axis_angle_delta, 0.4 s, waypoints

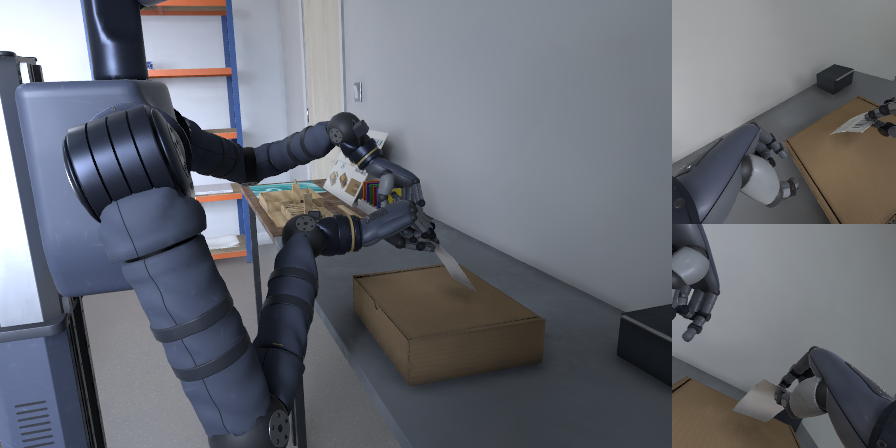R 510 -24 172, 79 -3 -61, 60 -8 79, 0, tips 15 42 123, 17 52 125, 7 45 62, -10 43 56, -22 41 51. L 529 142 171, -6 -33 -94, -98 17 0, 17, tips 15 -24 124, 15 -69 125, 6 -43 74, -10 -40 66, -22 -39 59. Base. Camera 136 -804 433, 25 94 -25, 96 -27 -4

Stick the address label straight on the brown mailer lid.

right position: 0.6 0.3 -0.4; rotation: 0.55 -0.49 -0.68 4.2; thumb: 0.3 1.1 -0.4; index: 0.2 -1.2 -0.5; middle: 0.0 0.0 0.0; ring: 0.0 0.0 0.0; little: 0.1 -0.1 0.1
left position: 0.0 0.0 0.0; rotation: 0.23 -0.67 0.71 0.6; gripper: 1.7; thumb: 0.0 0.0 0.0; index: -0.1 0.0 0.0; middle: 0.0 0.0 0.0; ring: 0.0 0.0 0.0; little: 0.0 0.0 0.1
base: -0.1 0.0 0.0
